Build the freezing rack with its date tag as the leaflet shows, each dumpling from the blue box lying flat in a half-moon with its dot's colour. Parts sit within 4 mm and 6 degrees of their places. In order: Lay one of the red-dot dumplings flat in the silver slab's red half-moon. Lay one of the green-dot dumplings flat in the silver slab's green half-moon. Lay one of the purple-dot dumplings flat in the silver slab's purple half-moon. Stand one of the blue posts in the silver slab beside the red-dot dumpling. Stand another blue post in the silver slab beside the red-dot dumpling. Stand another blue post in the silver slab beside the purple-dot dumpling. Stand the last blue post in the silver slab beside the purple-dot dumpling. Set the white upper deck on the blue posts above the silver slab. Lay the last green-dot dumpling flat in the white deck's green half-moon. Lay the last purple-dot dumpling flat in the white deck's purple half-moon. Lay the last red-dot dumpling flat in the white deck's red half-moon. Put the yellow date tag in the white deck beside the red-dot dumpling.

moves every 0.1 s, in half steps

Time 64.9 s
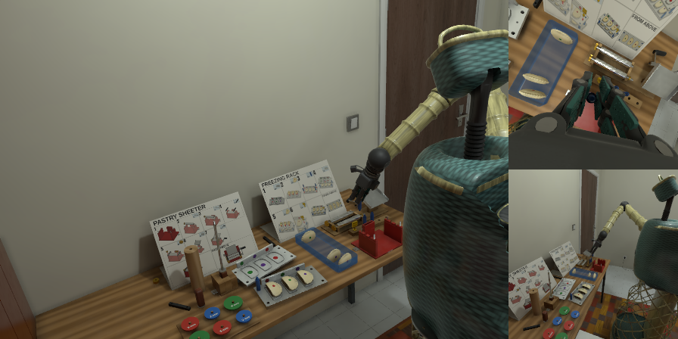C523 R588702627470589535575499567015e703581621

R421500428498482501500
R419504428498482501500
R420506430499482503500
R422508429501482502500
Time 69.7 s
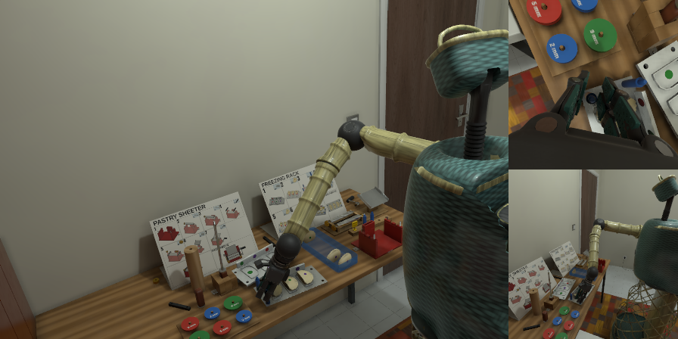C523 R481743537454588507515500599026e580622598

hold
hold
R500474500
R503444503
R523432521500504500500
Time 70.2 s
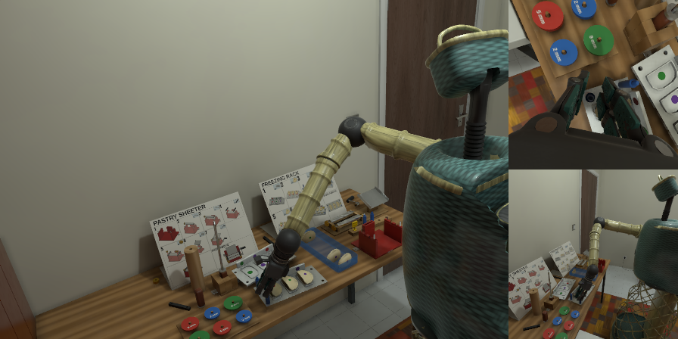C523 R482737538454588507515500599026e582617599

R544438541500508500500
R558450557499512498500
R569464568499516498500
R575470574500516500500
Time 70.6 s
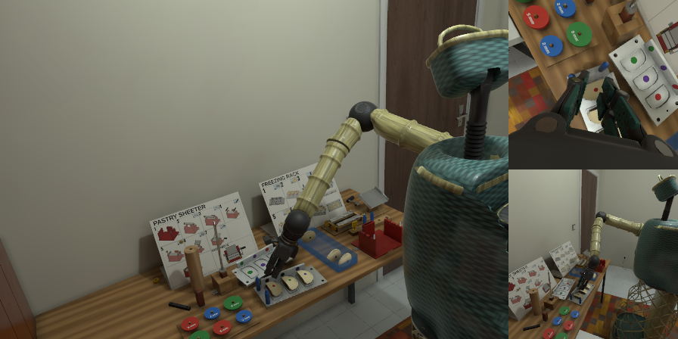C523 R493725549455588511524500597026e594606607

R578474575500516500500
R579476577499516498500
R577480578499516498500
R577482578499516498500
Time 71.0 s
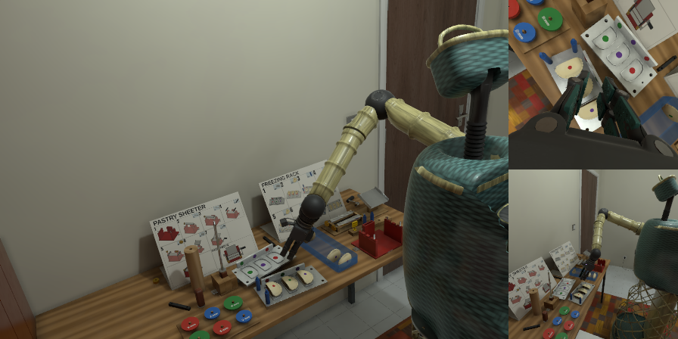C523 R510719566456588516535501594026e613600618

R577484578502516499500
R577488578502516499500
R577490578499516498500
R578492579499516498500
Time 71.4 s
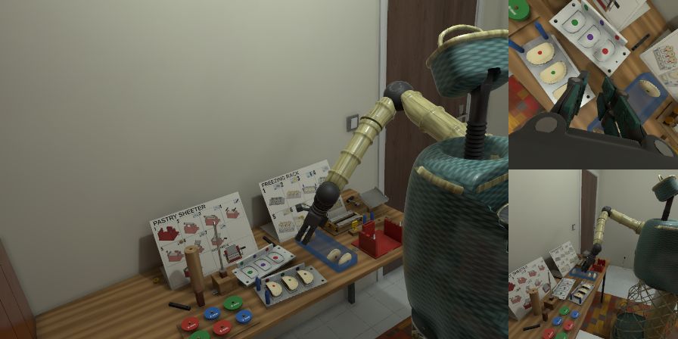C523 R527715583458588521546500589026e633595625

R577496578500516500500
R577498578502518499500
R577498578501518497500
R577500578499516498500
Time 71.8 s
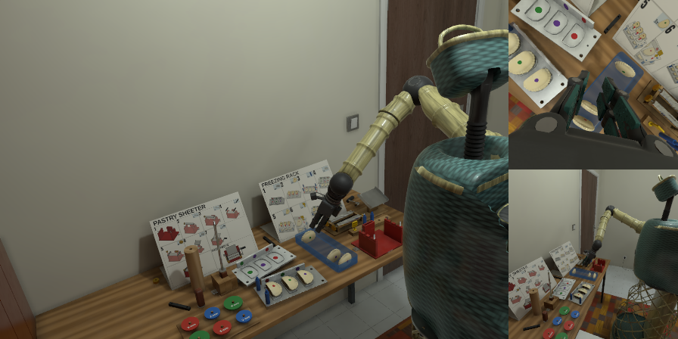C523 R544714601461588526557500582026e653594629

R579504577500518500500
R581508576500518500500
R578510575501518497500
R578512575501518497500
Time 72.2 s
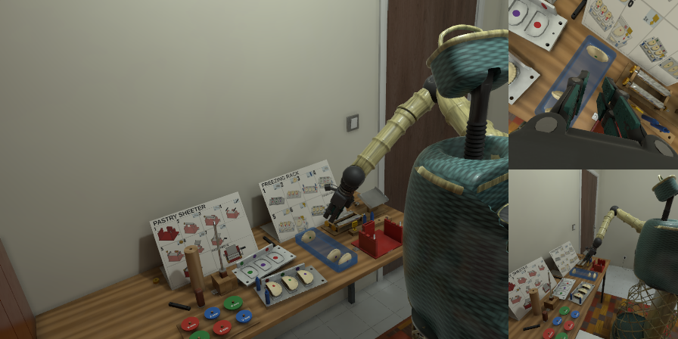C523 R559715616464588530566501575026e674594631

R579514572500518500500
R581516572500520500500
R583518571501520497500
R580522570501520497500
